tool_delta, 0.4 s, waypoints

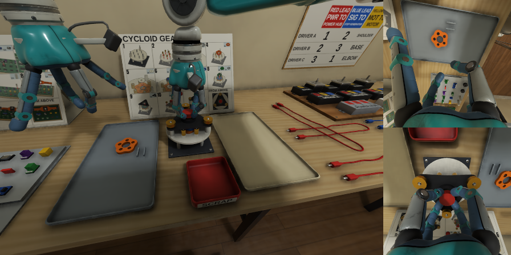R -10 178 297, 0 100 0, -82 0 58, 23, tips 0 -17 124, 18 0 123, 0 19 123, -19 0 123. L -215 123 231, 0 100 -1, 88 0 -47, 22, tips 0 18 123, 92 0 112, 0 -18 123, -91 0 113. Base. Head -10 38. Camera 284, 0 62 79, 100 0 0

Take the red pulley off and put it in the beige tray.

R500500493500500499484t500514492i483500490m500480489r519500489 L500500500500500500501t500499499i503500497m500501500r496500496 B500500500
